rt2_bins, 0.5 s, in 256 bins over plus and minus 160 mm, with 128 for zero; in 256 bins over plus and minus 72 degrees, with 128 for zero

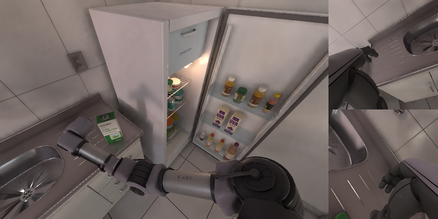R 764 -232 932, 17 -15 -97, 98 10 16, 44, tips 15 18 124, 23 77 125, 5 76 125, -11 40 66, -27 38 60. L 593 425 1142, 0 0 -100, -100 0 0, 96, tips 15 38 106, 29 -133 105, 5 -133 105, -19 -133 101, -45 -125 81. Base. Camera 194 -75 1516, 30 -65 -70, -91 -41 0

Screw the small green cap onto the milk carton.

0 109 139 103 141 144 121 139 128 128 128 128 128 128 128 128 128 128 128 128 128 128 128 128 128 128 128 128 128 0 128 128 128 128 128 128 128 128 128 128 128 128 128 128 128 128 128 128
